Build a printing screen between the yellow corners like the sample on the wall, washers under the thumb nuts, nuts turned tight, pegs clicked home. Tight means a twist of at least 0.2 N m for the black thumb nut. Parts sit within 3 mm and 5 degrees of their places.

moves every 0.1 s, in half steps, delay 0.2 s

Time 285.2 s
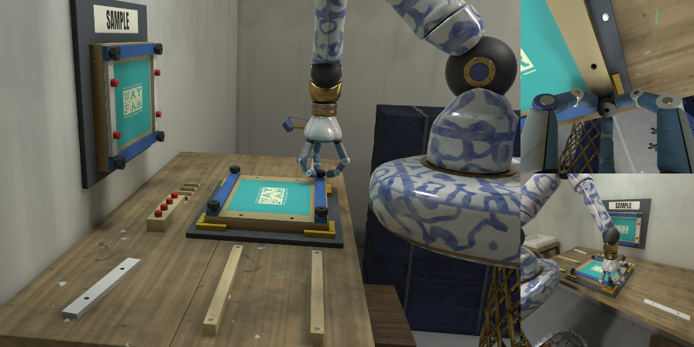C516 R541586547501600498575500566030t500477632i520511633m481511633e540457500

R500498500500386500500
R500498500500386500500
R500500500500384500500
R500500500500384500500
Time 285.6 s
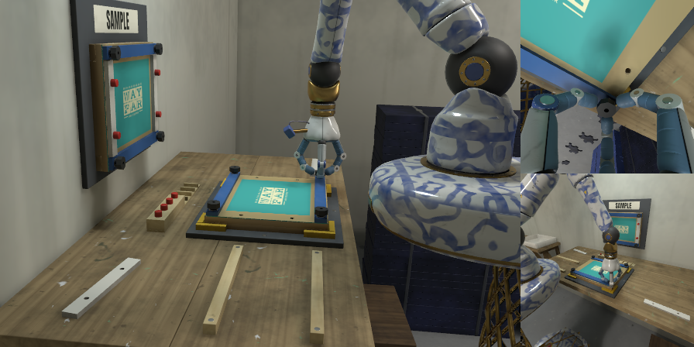C516 R541586547503600499497501600030t500477632i520511633m481511633e547454504

R498498498500386500500
R500498498498386500500
R500498500498384500500
R500500500500384500500
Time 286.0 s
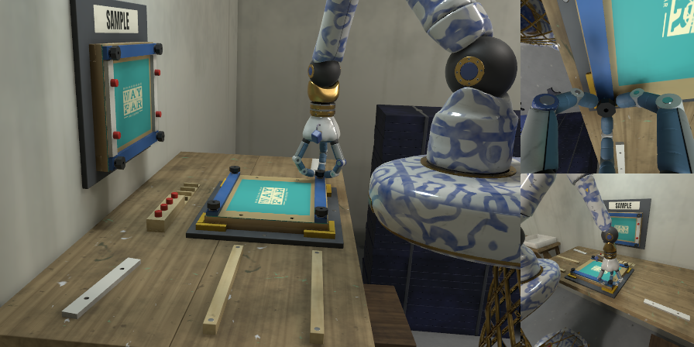C516 R540586547502600501421501562030t500477632i520511633m481511633e553452508

R502500498500386500500
R502500498498386500500
R502500500498384500500
R502500500498384500500e527500520
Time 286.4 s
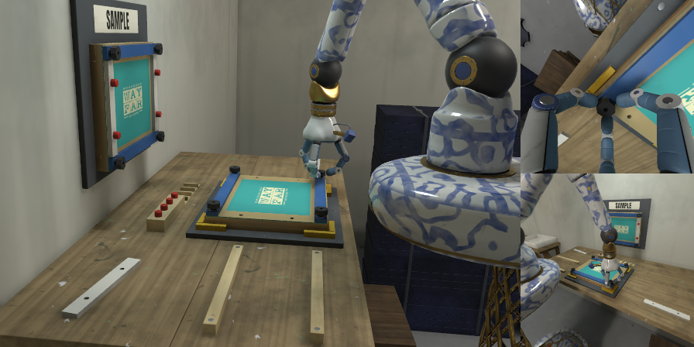C516 R540586546501600501402501479030t500477632i520511633m481511633e561451513

R500498498500386500500
R500498500500386500500
R502500500500386500500
R502500502500386500500
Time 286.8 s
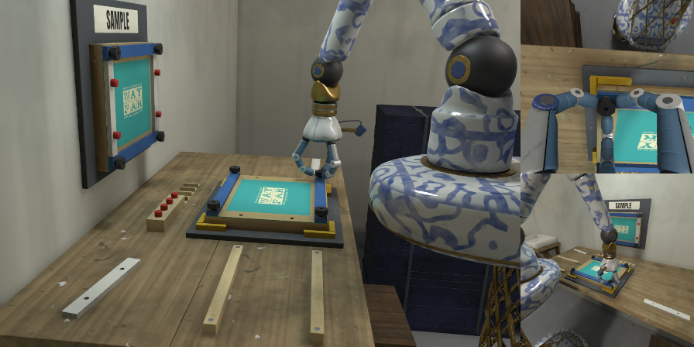C516 R540586546500600500454500411030t500477633i520511633m481511633e567451518

R502498500500384498500
R502498502500384498500
R500500502498390500500
R500500500498408500500e544518529
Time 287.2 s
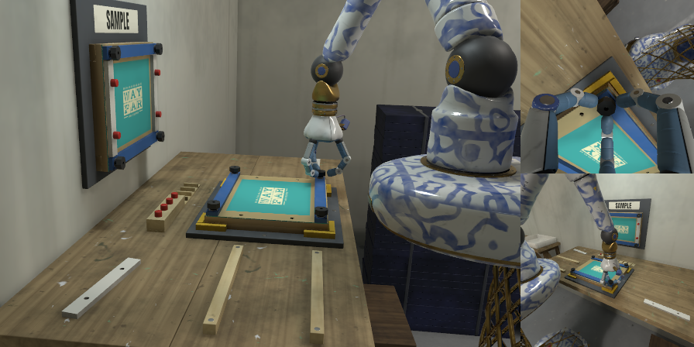C516 R541585546501600499540499408030t500477633i520511633m481511633e575452523

R500500500500430500500e546520531
R500500502500462500500
hold
hold
